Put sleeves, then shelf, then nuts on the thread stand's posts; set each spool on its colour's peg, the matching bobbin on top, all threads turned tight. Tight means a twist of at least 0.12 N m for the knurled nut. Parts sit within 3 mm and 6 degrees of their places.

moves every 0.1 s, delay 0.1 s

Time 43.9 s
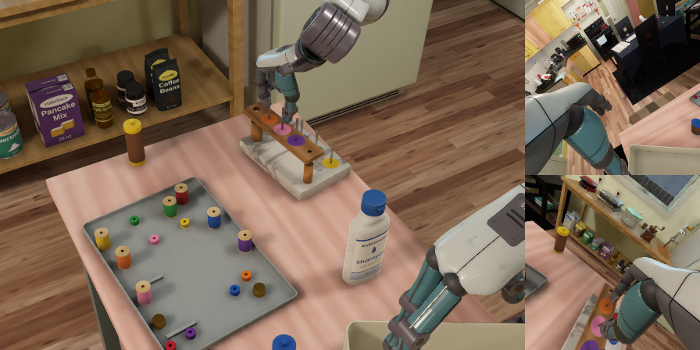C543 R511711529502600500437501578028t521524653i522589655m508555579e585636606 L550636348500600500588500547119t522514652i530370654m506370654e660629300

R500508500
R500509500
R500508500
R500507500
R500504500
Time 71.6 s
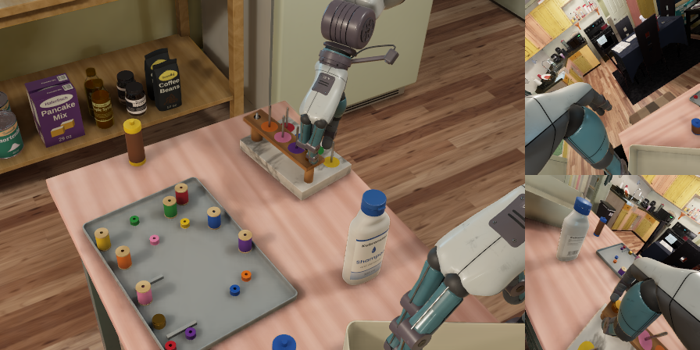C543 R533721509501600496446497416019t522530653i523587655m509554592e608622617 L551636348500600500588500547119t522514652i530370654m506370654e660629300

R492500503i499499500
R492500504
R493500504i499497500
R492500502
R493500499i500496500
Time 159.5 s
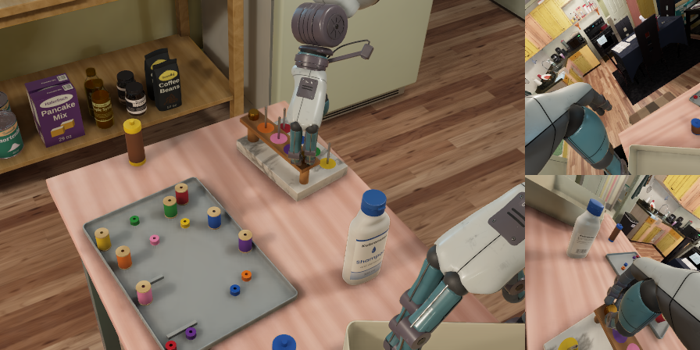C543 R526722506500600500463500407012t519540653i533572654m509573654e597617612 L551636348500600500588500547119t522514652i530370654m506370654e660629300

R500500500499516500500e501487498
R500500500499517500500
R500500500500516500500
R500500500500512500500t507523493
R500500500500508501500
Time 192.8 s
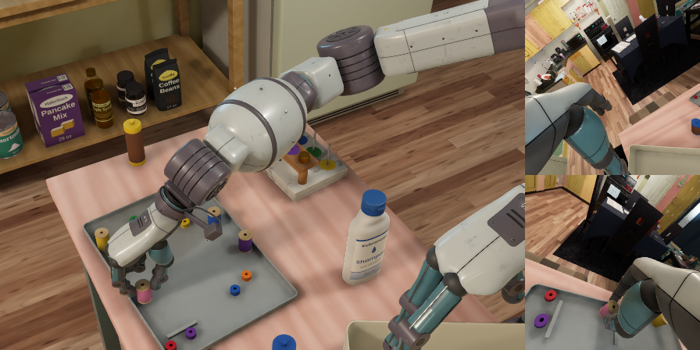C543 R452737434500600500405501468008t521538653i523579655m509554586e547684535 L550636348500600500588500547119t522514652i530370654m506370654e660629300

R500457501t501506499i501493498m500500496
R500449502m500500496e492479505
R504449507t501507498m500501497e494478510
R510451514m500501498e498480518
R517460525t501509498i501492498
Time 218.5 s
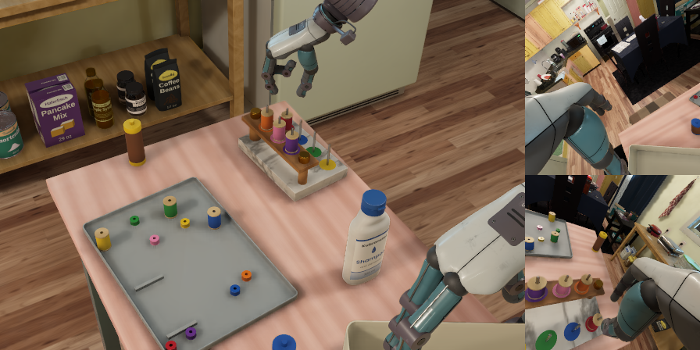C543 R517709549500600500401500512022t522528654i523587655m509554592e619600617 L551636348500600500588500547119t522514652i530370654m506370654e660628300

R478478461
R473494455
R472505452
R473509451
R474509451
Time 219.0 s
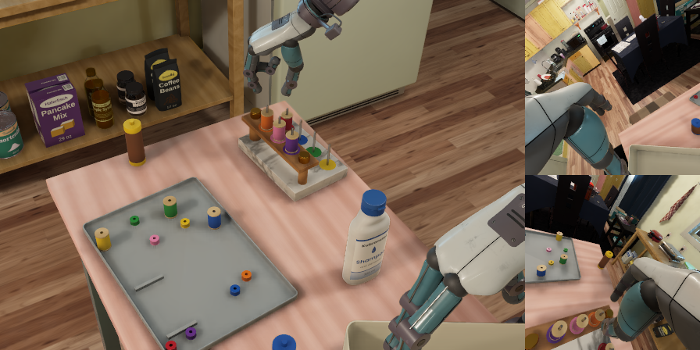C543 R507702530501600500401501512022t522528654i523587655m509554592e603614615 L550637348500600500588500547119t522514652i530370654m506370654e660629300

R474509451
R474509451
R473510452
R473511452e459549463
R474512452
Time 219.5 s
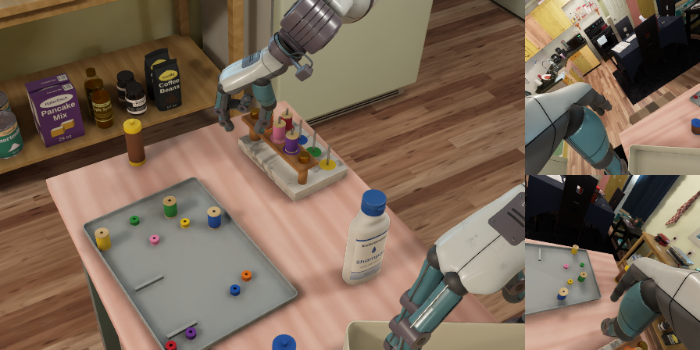C543 R492707502501600500401501512022t522528654i523587655m509554592e575650598 L551636348500600500588500547119t522514652i530370654m506370654e660629300

R475517454
R478527460
R484539470
R490547482
R496545492e498517490
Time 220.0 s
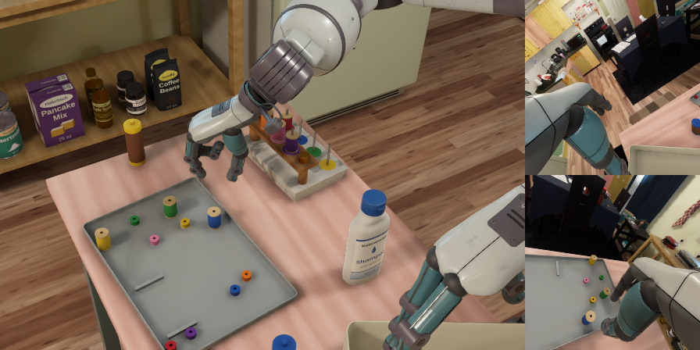C543 R481718482501600500401501512022t522528654i523587655m509554592e564665582 L550636348500600500588500547119t522514652i530370654m506370654e660629300

R499533498
R500518501
R501508501
hold
hold
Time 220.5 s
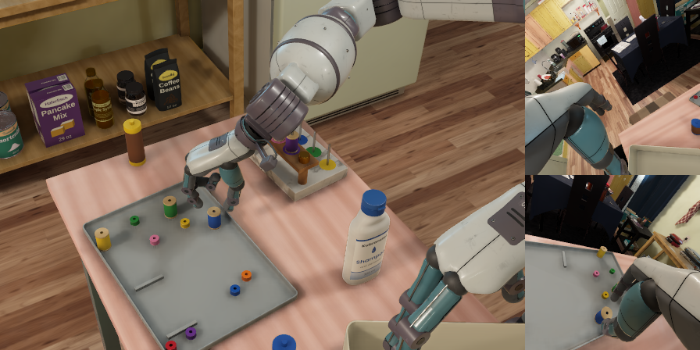C543 R480732480501600500401501512022t522528654i523587655m509554592e564671579 L551636348500600500588500547119t522514652i530370654m506370654e660629300

hold
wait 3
R501500500
hold
hold
hold
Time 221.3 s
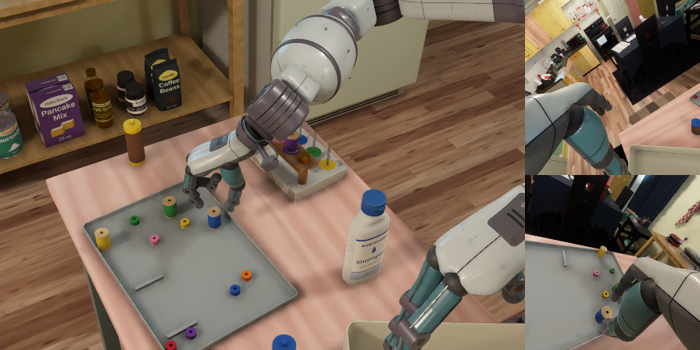C543 R481732480501600500401501512022t522528654i523587655m509554592e564671579 L551636348500600500588500547119t522514652i530370654m506370654e660629300

R500504501
R500508501
R500513500
R500514500500500499500
R500512500
R500507500
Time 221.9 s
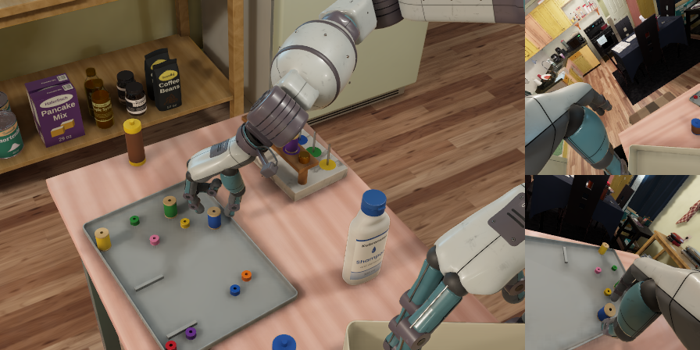C543 R481738481502600500401502512022t522528654i523587655m509554592e564673579 L551636348500600500588500547119t522514652i530370654m506370654e660629300

hold
R500501500
hold
hold
Rt500503500i500498500
Rt500506500i500494500
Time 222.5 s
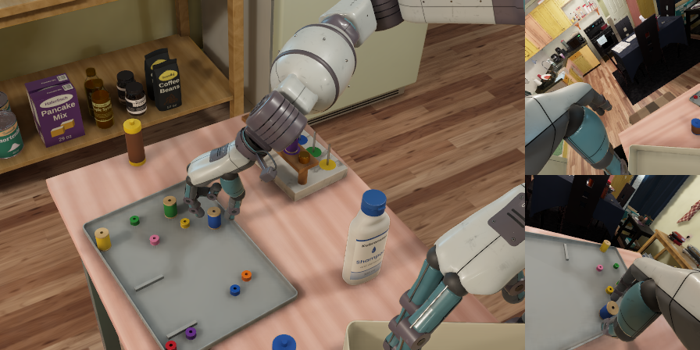C543 R481739480502600500401502512021t522529654i523587655m509554592e564673579 L551636348500600500588500547119t522514652i530370654m506370654e660629300

Rt500509500i501491500
Rt500506500i501494500
Rt500505500i501494500
Rt500502499i500497499
Rt500505498i500494498m500500498
Rt500510497i501491497m500499496
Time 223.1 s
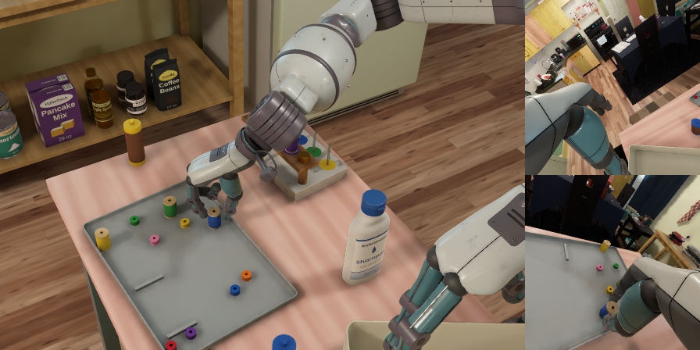C543 R481739480502600500401501512010t522536654i523579655m509554593e564673579 L551636348500600500588500547119t522514652i530370654m506370654e660629300

Rt501511497i502490497
R500496500m500500496
R500489500m500500496
R500476500m500500496
R501464501m500500496
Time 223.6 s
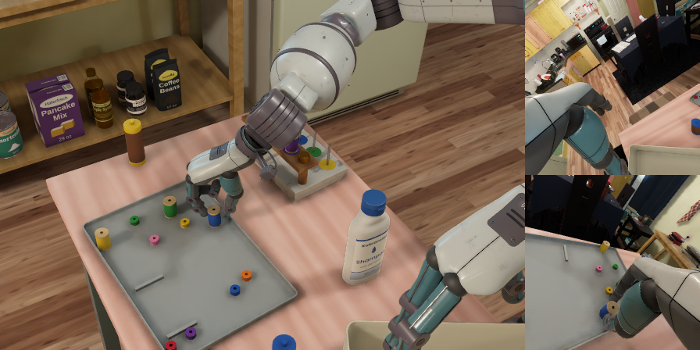C543 R481737481501600500401501512008t522537653i524578655m509554587e564673579 L550636348500600500588500547119t522514652i530370654m506370654e660629300

R505454506e500479509
R510451513m500500496e504474516
R517455523e512470525
R525466532e520467532
R529472538m500501498
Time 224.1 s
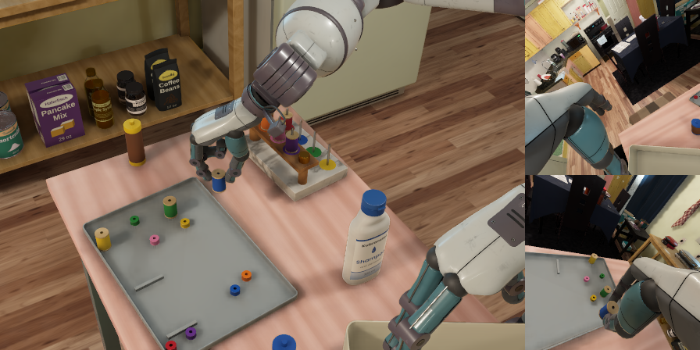C543 R486714487501600500401501512008t522537653i524578655m509554581e569658589 L550637348501600500588500547119t522514652i530370654m506370654e660629300

R531477541
R532480542
R532481542m500502499
R532481542
R532480542
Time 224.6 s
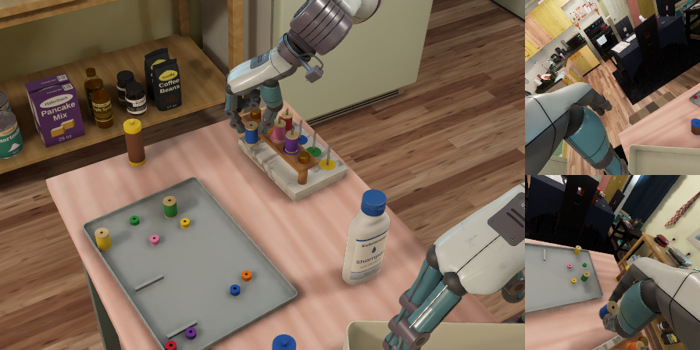C543 R500703507501600500401501512009t522537653i524578655m509555579e584639605 L551636348500600500588500547119t522514652i530370654m506370654e660629300

R532480542500500500500
R532481542e554441518
R533486543e556445513
R532493542e555450508
R526514535e539466503
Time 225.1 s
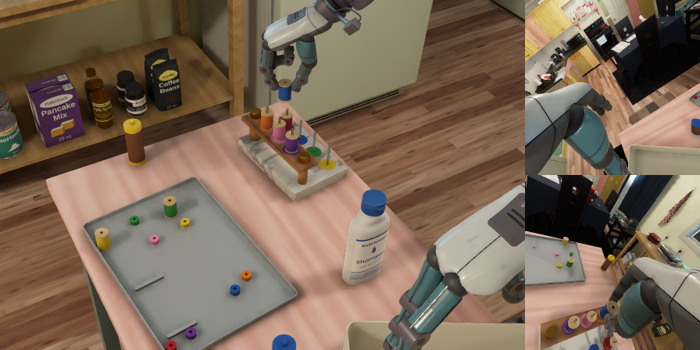C543 R518693531500600501401500512010t522537653i524578655m509556578e616603617 L551636348500600500588500547119t522514652i530370654m506370654e660629300

R519534526e519486501
R509547514
R502549506
R499541501
R499526500
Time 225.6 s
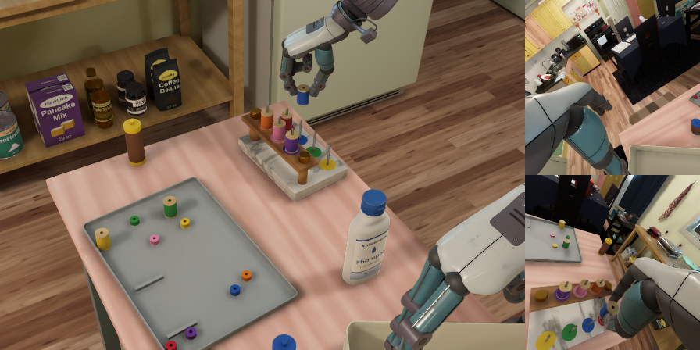C543 R525710540501600500401501512010t522537653i524578655m509556578e618602617 L551636348500600500588500547119t522514652i530370654m506370654e660629300

R501511500
R502503500
hold
hold
hold
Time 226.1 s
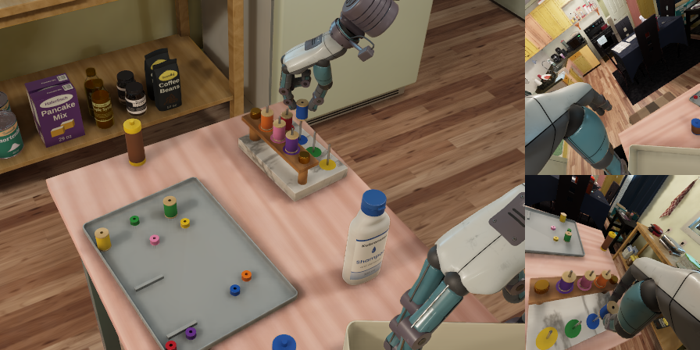C543 R525717541501600500401501512010t522537653i524578655m509556578e615605617 L551636348500600500588500547119t522514652i530370654m506370654e660629300

Rt503510498
hold
R499499500
hold
hold
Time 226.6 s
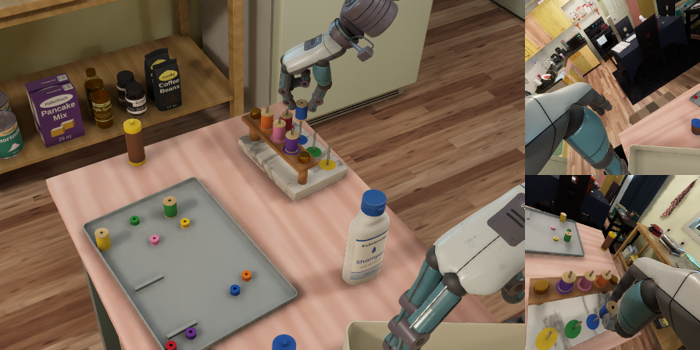C543 R525717541501600500401501512010t523537653i524578654m509556578e615605617 L551636348500600500588500547119t522514652i530370654m506370654e660629300

R500501500
Rt500510498
R501501500
R501503500
R501505500
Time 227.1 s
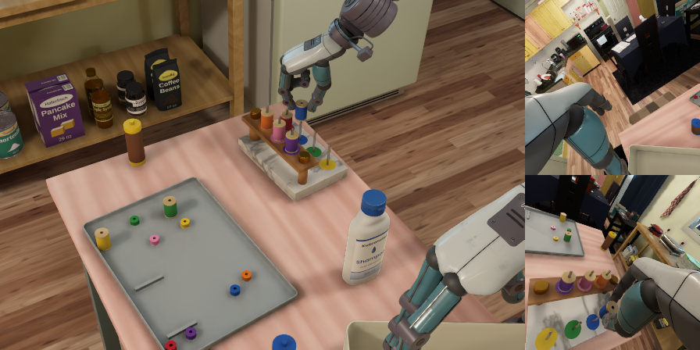C543 R525717541501600500401501512010t523537653i524578654m509556578e614605617 L551636348500600500588500547119t522514652i530370654m506370654e660629300

R500507500
R499512500
R500520500
R500525500
R500527500
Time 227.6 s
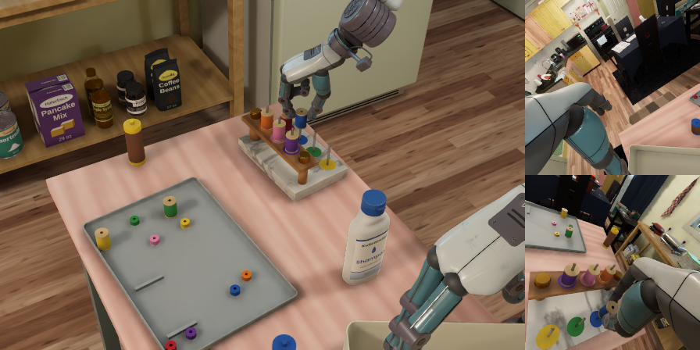C543 R525725541501600500401501512010t523537653i524578654m509556578e611609617 L551636348500600500588500547119t522514652i530370654m506370654e660629300

R500524500
R500517500
R500508500
hold
hold
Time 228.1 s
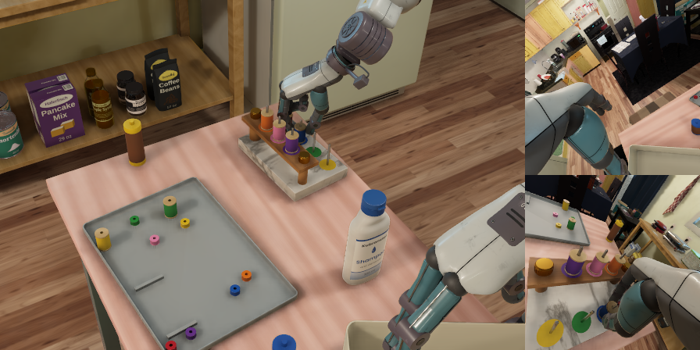C543 R525733541501600500401501512010t523537653i524578654m509556578e608613616 L550636348500600500588500547119t522514652i530370654m506370654e660629300

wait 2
Rt500505499i500495499
Rt500499500i500499500
Ri500501500
hold
Rt500499500i500501500
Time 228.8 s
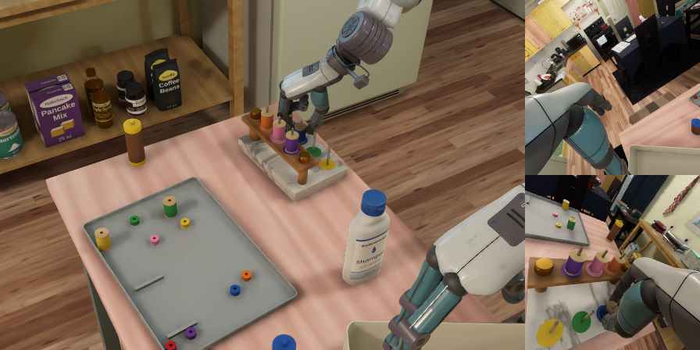C543 R525733541501600500401501512012t523535654i524580655m509556578e608613616 L551636348500600500588500547119t522514652i530370654m506370654e660629300

Ri500501500
Rt500495500i499505500m500500501
Rt500494500i499507500m500499506
Rt499495500m500499507
Rm500500507
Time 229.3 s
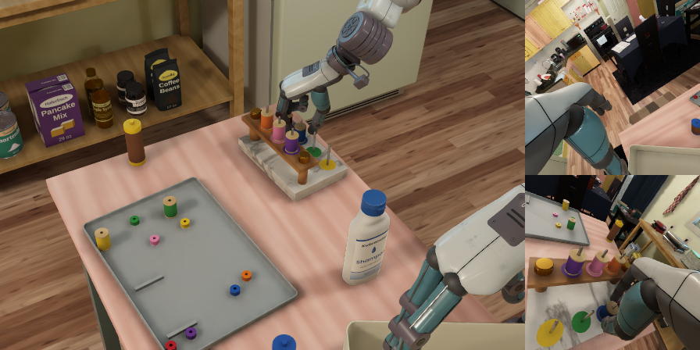C543 R525733541501600500401501512021t522529654i523586655m509555583e608613616 L551636348500600500588500547119t522514652i530370654m506370654e660629300

Rm500500507
Rm500499506
R500496500m499500503
R500489500m499500502
R500476500m500500502
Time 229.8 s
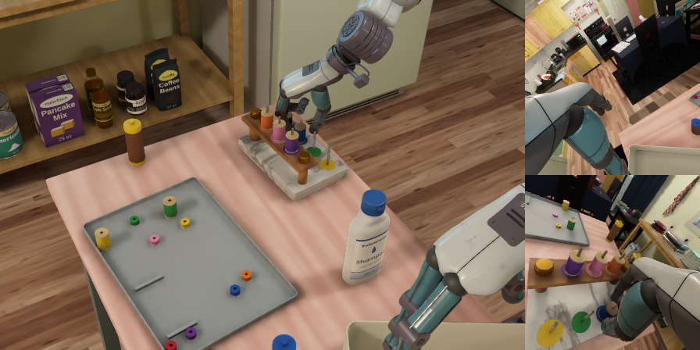C543 R525732541501600500401501512022t522529654i523587655m508555591e608613616 L550636348500600500588500547119t522514652i530370654m506370654e660629300

R500463500
R501452499e522478503
R501447499e524478502
R497446497
R492449493
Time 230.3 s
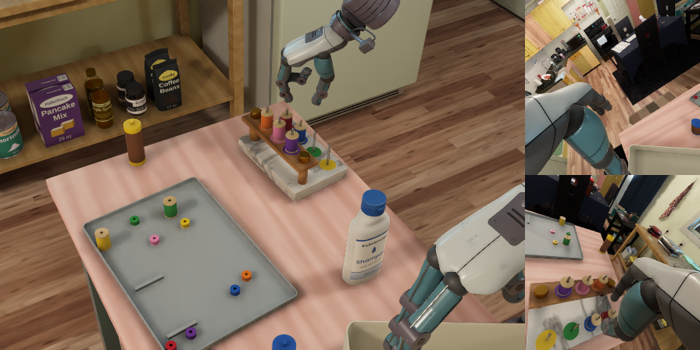C543 R525710541500600500401500512022t522529654i523587655m509555592e617603617 L551636348500600500588500547119t522514652i530370654m506370654e660628300

R481461485
R469481476
R460501471
R457513469
R459519469
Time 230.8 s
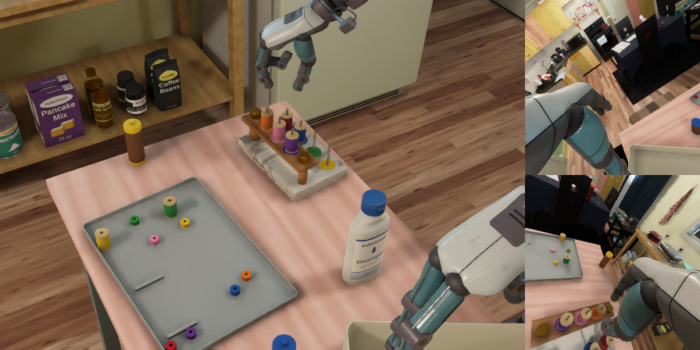C543 R509699528501600500401501512022t522529654i523587655m509555592e604614615 L550637348500600500588500547119t522514652i530370654m506370654e660629300

R460521469
R461520470
R461521470
R460522469
R459522469e464547470
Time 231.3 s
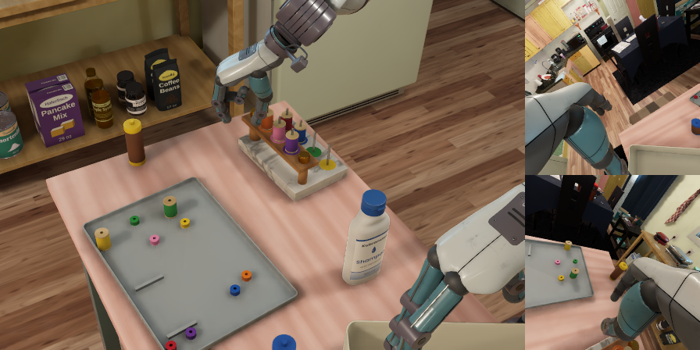C543 R491708513502600500401502512022t522529654i523587655m509555592e586636607 L551636348500600500588500547119t522514652i530370654m506370654e660629300

R460522469
R460521470
R461522470
R460520470
R462523471e474528462
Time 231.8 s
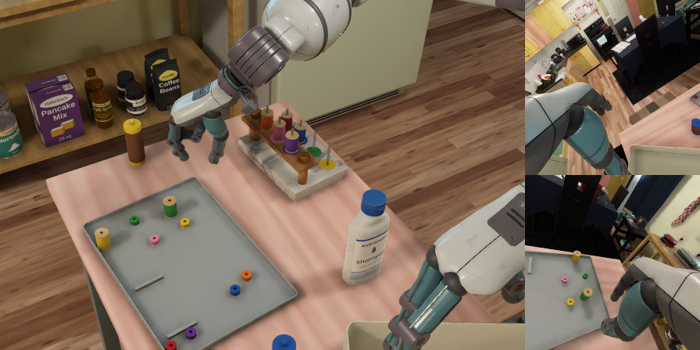C543 R471719497502600500401502512022t522529654i523587655m509555592e569659589 L551636348500600500588500547119t522514652i530370654m506370654e660629300

R465527474
R475528482
R487523491
R497515499
R500507501
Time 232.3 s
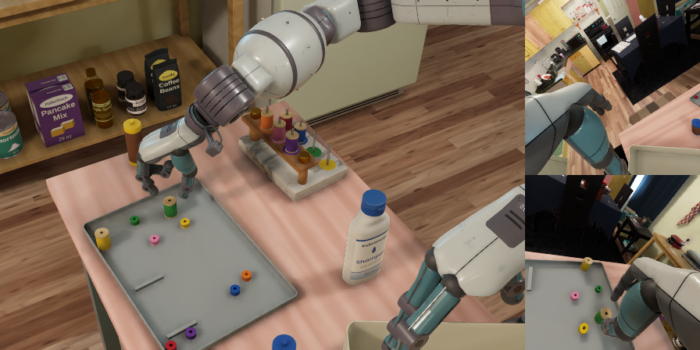C543 R458731487502600500401502512022t522529654i523587655m509555592e559671573 L550637348500600500588500547119t522514652i530370654m506370654e660629300

hold
hold
R500501500
hold
hold
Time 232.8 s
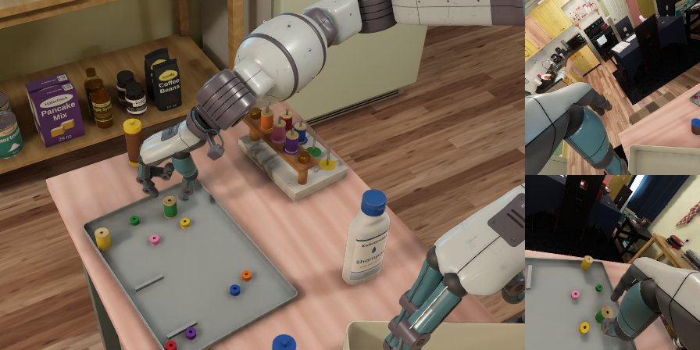C543 R458733487501600500401501512022t522529654i523587655m509555592e560672573 L550637348500600500588500547119t522514652i530370654m506370654e660629300

R501499501
hold
hold
hold
R500504500
R500509500
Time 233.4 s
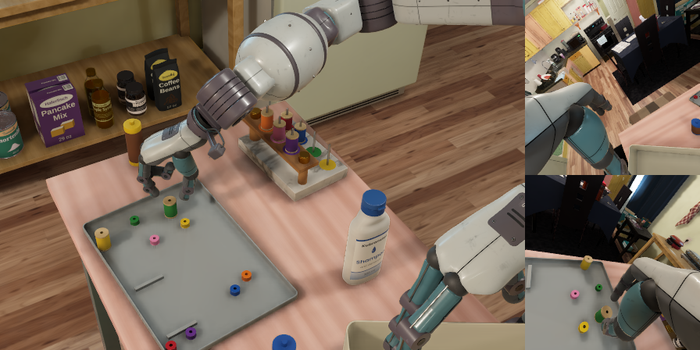C543 R458732487501600500401501512022t522529654i523587655m509555592e560672573 L551636348500600500588500547119t522514652i530370654m506370654e660629300

R500513500
R500515500500499499500
R500512500
R500508500500500500500
hold
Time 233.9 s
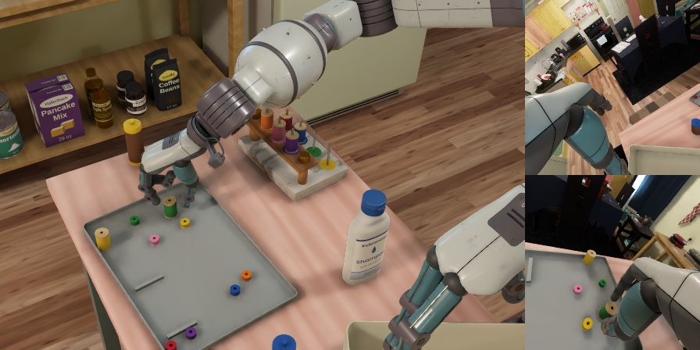C543 R458738487502600500401502511022t522529654i523587655m509555592e560674573 L551636348500600500588500547119t522514652i530370654m506370654e660629300

hold
hold
hold
Rt500503500i500498500
Rt500506500i500495500
Rt500509500i501491500
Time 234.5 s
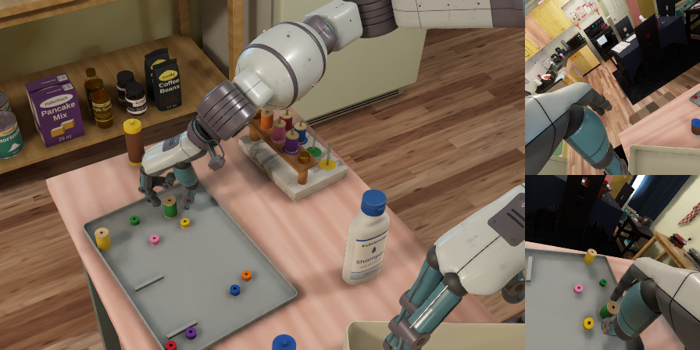C543 R458739487501600500401501511018t522531654i523585655m509555592e560674573 L551636348500600500588500547119t522514652i530370654m506370654e660629300

Rt499505500i500495500
Rt500505500i501494500
Rt500502499i500498499
Rt501505498i501494498m500500498
Rt501509497i501491497m500499496
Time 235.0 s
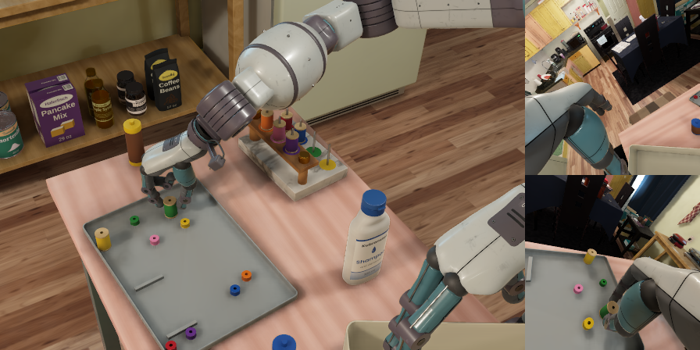C543 R458739487501600500401501511010t521536653i523579655m509555592e560674573 L551636348500600500588500547119t522514652i530370654m506370654e660629300

Rt501510497i501490497
R500496500i501491498m500500496
R500489500m500500496
R503475502m500500496
R508465505m500500496e502482512
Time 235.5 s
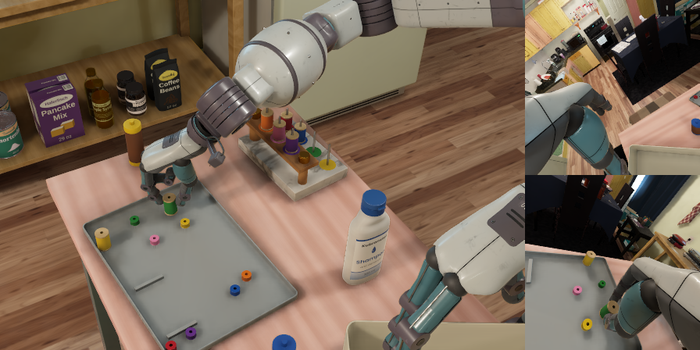C543 R458736487501600500401501511009t521538652i523579655m509554586e560674573 L550636348500600500588500547119t522514652i530370654m506370654e660629300

R521462512
R535466519m500500496
R543472524
R545475526m500501497
R546476526
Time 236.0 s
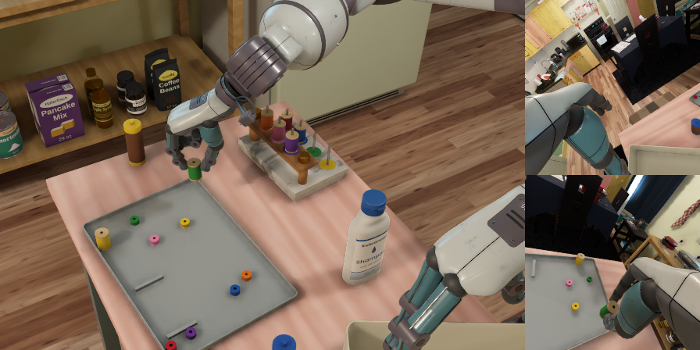C543 R476717497500600500401500511009t521538652i523579655m509555580e569659590 L551636348500600500588500547119t522514652i530370654m506370654e660629300

R546477526
R546476525
R547476525
R547476526
R546476526
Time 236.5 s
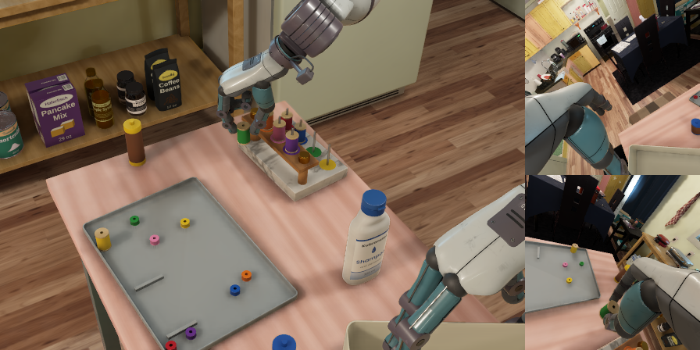C543 R499705511500600501401500511009t521538652i523579655m509555579e586636607 L550636348500600500588500547119t522514652i530370654m506370654e660629300

R546476526e542446521
R546477526e546447518
R547479526
R546485526
R541506523
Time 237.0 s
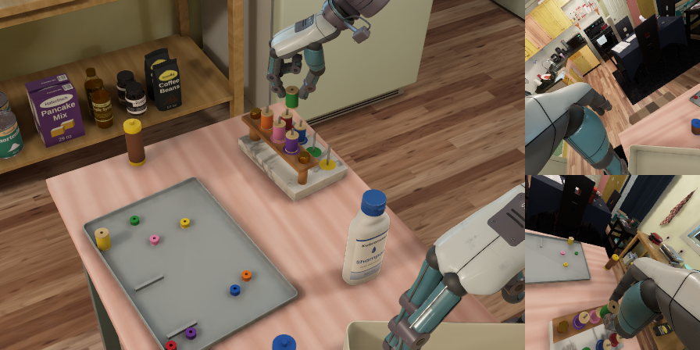C543 R521695523500600501401500511009t521538652i523579655m509555579e605613615 L550636348500600500588500547119t522514652i530370654m506370654e660629300

R532528519
R518546511
R505551505
R499542501
R499527501
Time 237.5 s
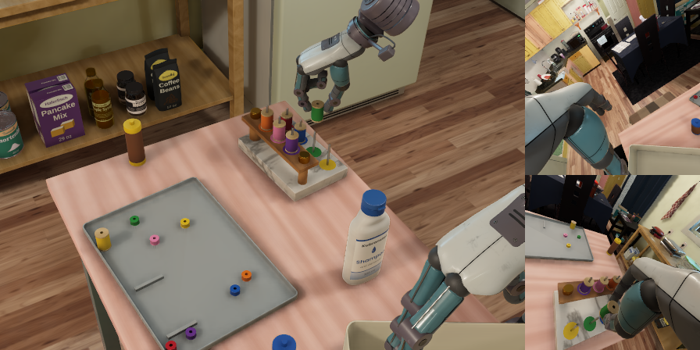C543 R532714530502600500401502512009t521538652i523579655m509555579e612606616 L550637348500600500588500547119t522514652i530370654m506370654e660629300

R501512500
R502503500t502509498m500501499
hold
hold
hold
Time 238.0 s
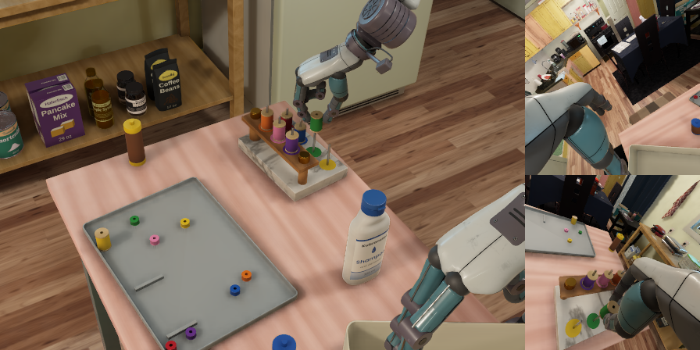C543 R533717530501600500401501512010t522537653i523579655m509556579e611607616 L551636348500600500588500547119t522514652i530370654m506370654e660629300

hold
R499500500
hold
hold
R499500499
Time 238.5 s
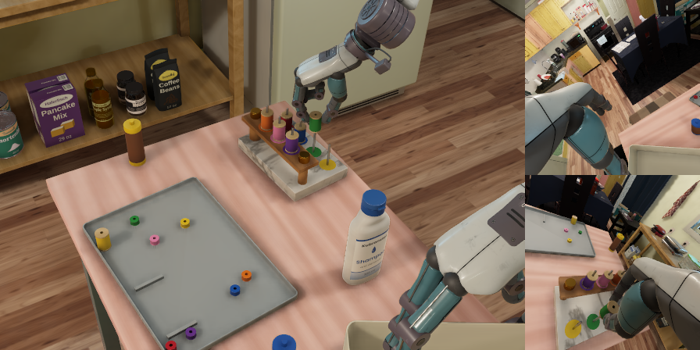C543 R532717530501600500401501512010t522537653i523579655m509556579e610608616 L551636348500600500588500547119t522514652i530370654m506370654e660629300

R499500499
hold
R500501500
R501503500500500501500
R501506500
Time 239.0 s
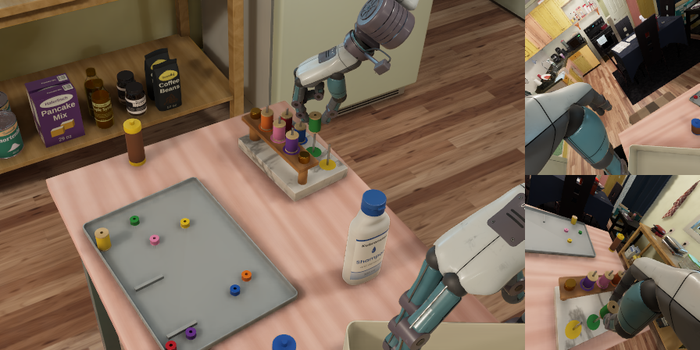C543 R532718530501600500401501512010t522537653i523579655m509556579e610608616 L551636348500600500588500547119t522514652i530370654m506370654e660629300

R501508500
R500513500500500501500
R500520500500500502500
R500526500
R500527500500501501500
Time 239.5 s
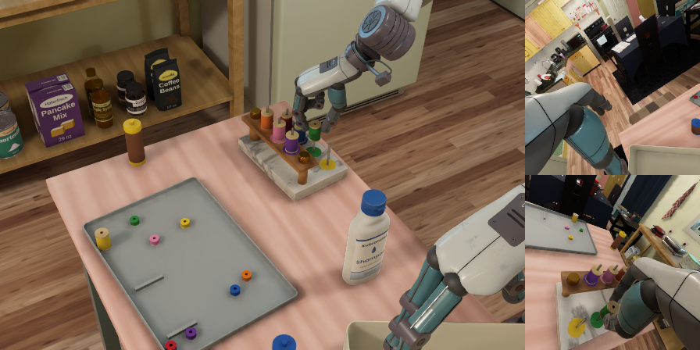C543 R532724530499600500401499512010t522537653i523579655m509556579e608611616 L551636348500600500588500547119t522514652i530370654m506370654e660629300

R500523500
R500515500500500501500
R500507500
R500502500
hold
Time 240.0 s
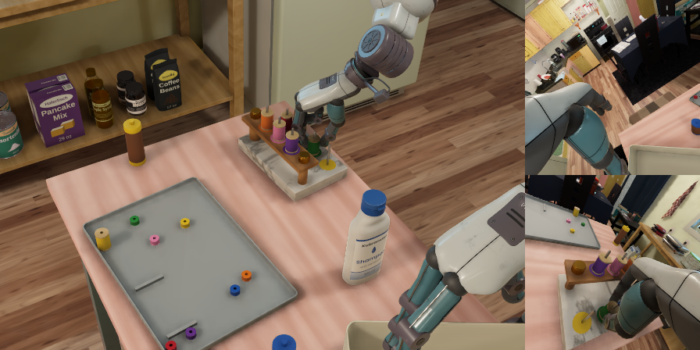C543 R532733530498600500401498512010t521537653i523579654m509556579e604616615 L551636348500600500588500547119t522514652i530370654m506370654e660629300

hold
Rt502507499i501493498
Rt500502500i500498500
Rt500500499i500501500
Rt500500499
Rt500499500i500501500
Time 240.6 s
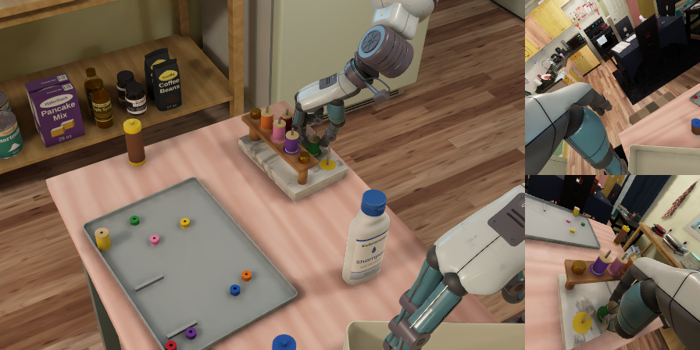C543 R532733530498600500401498512012t521536652i523580655m509556579e603616615 L551636348500600500588500547119t522514652i530370654m506370654e660629300

Ri500501500
Rt500497500i499503500
Rt500495500i499506500m500499504
Rt500495500m500498509
Rm500498509
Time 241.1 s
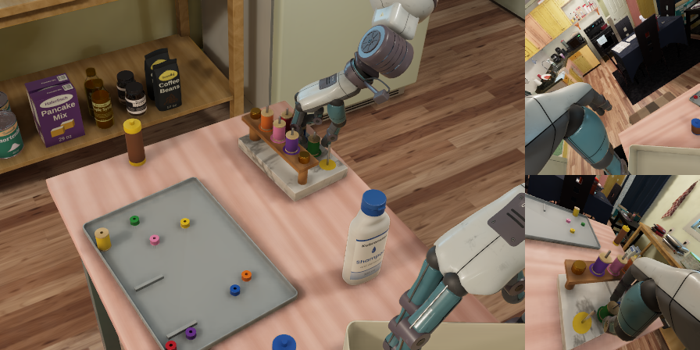C543 R532733530498600500401498512018t521531653i523585655m509555581e603616615 L551636348500600500588500547119t522514652i530370654m506370654e660629300

Rm500499508
Ri500501500m500500506
R500499500m500500503
R500492500m499501502
R500482500
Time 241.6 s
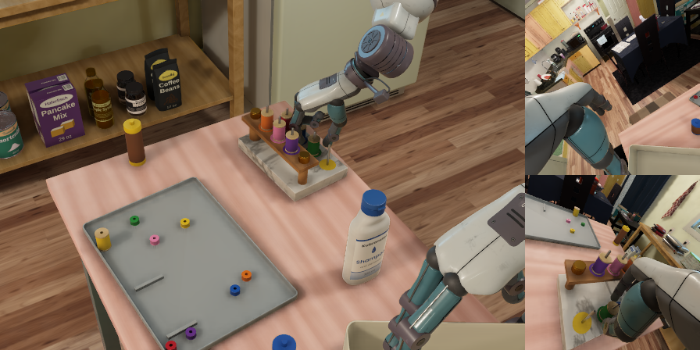C543 R532732530498600500401498512021t521529653i522587655m509554592e604615615 L550636348500600500588500547119t522514652i530370654m506370654e660629300

R500467500
R500454499500499500500m500500501e522478504
R500446498500498500500e526476504
R497445497500497499500
R486451491500497499500
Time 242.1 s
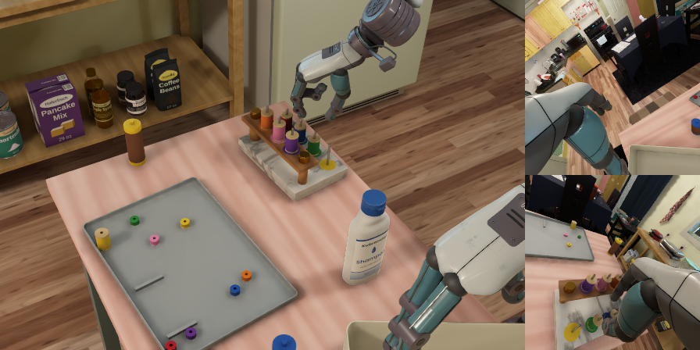C543 R532709530498600501401498510021t521529653i522588655m508554593e614604617 L551636348500600500588500547119t522514652i530370654m506370654e660629300

R473462484500497499500
R461482477500496500500
R454500473500496500500
R452512472500496499500
R452515472500496500500
